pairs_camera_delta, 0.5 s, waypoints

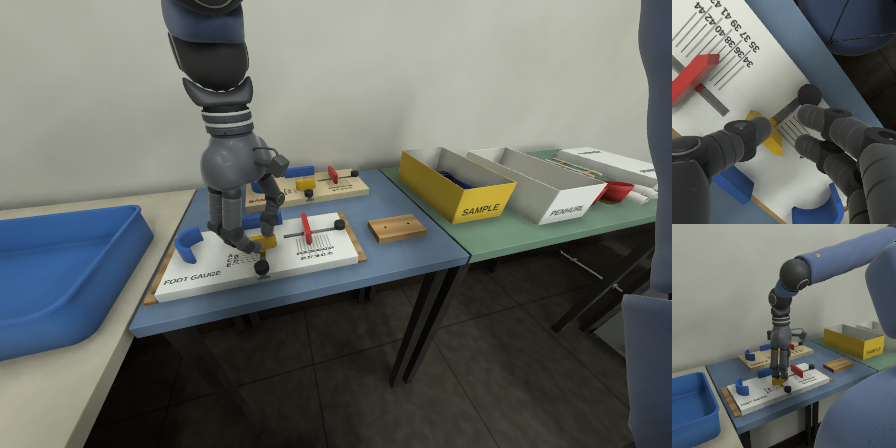R -143 18 410, 0 81 58, -49 51 -71, 21, tips 0 -22 177, 15 21 178, -15 21 178. Base. Camera 335, 0 -81 -59

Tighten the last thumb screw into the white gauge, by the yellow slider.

position x=-7 y=-13 z=+21 rotation rx=+0.3 ry=-34.3 rz=-24.9 thumb thumb_x=+0 thumb_y=+0 thumb_z=+0 index index_x=+0 index_y=+0 index_z=+0 middle middle_x=+0 middle_y=+0 middle_z=+0 | base forward=+0 left=+0 turn_left=+0.0
